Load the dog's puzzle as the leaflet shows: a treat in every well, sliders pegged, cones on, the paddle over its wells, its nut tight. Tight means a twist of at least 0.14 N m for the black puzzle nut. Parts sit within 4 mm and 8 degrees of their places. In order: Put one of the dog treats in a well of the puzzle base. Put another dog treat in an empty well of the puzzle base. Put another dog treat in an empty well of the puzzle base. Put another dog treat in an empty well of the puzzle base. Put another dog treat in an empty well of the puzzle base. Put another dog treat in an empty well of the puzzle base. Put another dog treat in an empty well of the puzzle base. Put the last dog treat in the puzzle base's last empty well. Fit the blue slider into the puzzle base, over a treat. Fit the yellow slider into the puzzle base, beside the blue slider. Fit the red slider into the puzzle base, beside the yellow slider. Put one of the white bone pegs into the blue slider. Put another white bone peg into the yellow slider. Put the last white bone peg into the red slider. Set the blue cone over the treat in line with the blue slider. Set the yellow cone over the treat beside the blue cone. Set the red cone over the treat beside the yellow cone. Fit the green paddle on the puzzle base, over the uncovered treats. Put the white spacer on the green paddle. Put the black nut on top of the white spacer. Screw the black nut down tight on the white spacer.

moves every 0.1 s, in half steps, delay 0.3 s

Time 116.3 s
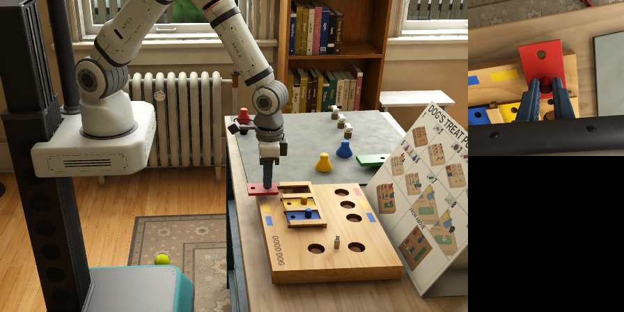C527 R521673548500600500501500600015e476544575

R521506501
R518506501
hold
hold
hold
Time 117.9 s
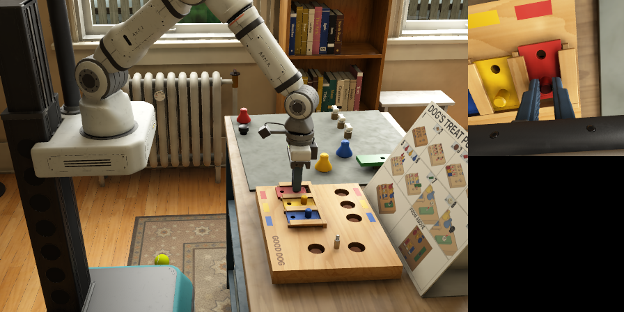C527 R540675549500600500500500600015e487555576

hold
R506504501500500500510
hold
hold
hold
hold
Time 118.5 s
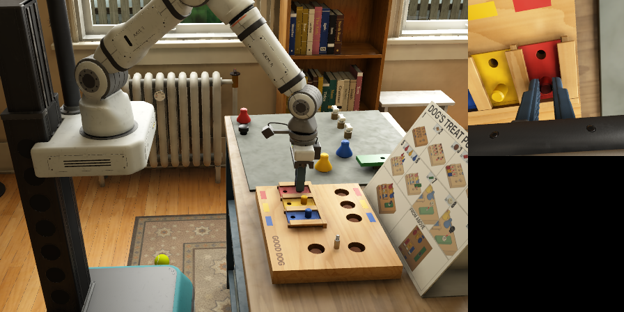C527 R542675550500600499501501600015e488555576

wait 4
R504482499501500502529
R507460505
R521454532499498498500
R536466564500498497500
R547484583500498497500
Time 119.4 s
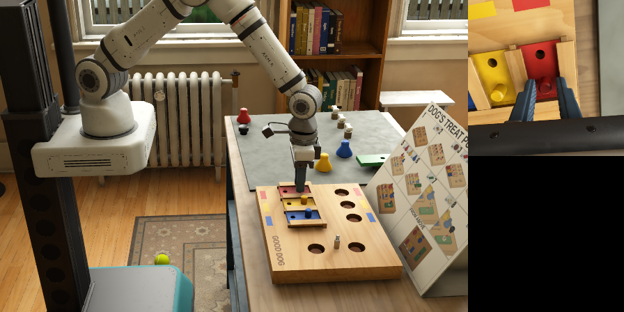C527 R542674550500600500500500600025e487555576

R550498591500498497500
R550506593500496497500
R551508595500496497500
R553508594502498496500
R551508595502498496500
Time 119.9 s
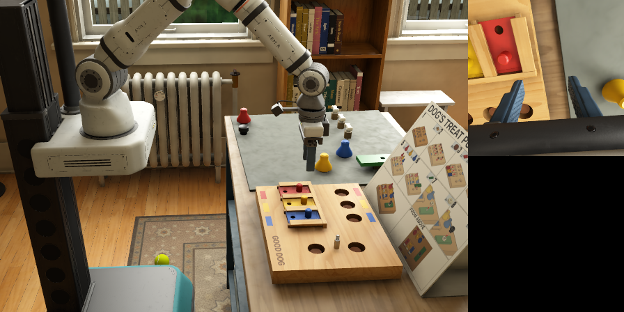C527 R551666566502600499499501600054e488551586

R551508595502498496500
R551506595502498496500
R553506594500496497500
R553506594499496496500
R552508597501498494500
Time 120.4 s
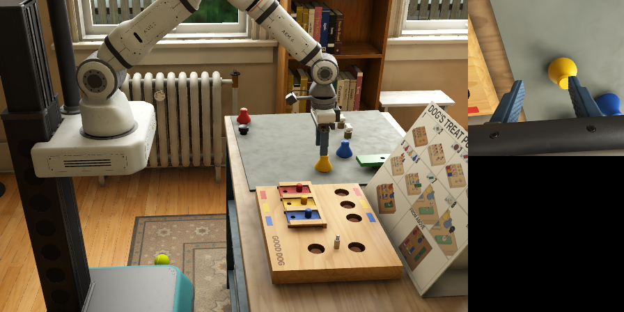C527 R563667591505600500496500600054e494556599

R552508597502498496500
R554508595502496496500
R554508595
R554506595500498497500
R555506597501498494500
